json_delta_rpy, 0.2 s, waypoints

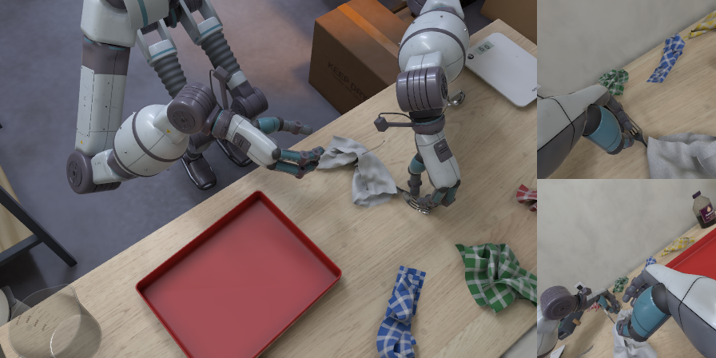R 667 -78 989, 31 90 -32, 95 -33 1, 40, tips 21 28 153, 30 88 155, 5 88 155. L 865 94 871, 1 -6 -100, -100 -1 -1, 8, tips 21 -43 153, 29 -69 153, 6 -74 154. Base. Camera 1069 -467 1790, -41 29 -87, 58 82 0

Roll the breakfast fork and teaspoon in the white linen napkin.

{"right": {"position": {"x": 6.0, "y": 13.1, "z": 10.0}, "rotation": {"roll": 0.0, "pitch": 0.0, "yaw": -8.5}, "grip": 0.34, "thumb": {"thumb_x": 0.1, "thumb_y": -0.3, "thumb_z": 0.0}}, "left": {"position": {"x": 0.3, "y": 0.5, "z": -6.5}, "rotation": {"roll": 0.2, "pitch": 0.4, "yaw": 0.0}, "grip": 0.08, "thumb": {"thumb_x": 0.8, "thumb_y": 0.4, "thumb_z": 0.2}, "index": {"index_x": 0.2, "index_y": -3.5, "index_z": 0.8}, "middle": {"middle_x": 0.0, "middle_y": -0.2, "middle_z": 0.1}}, "base": {"forward": 0.0, "left": -0.1, "turn_left": 0.0}}
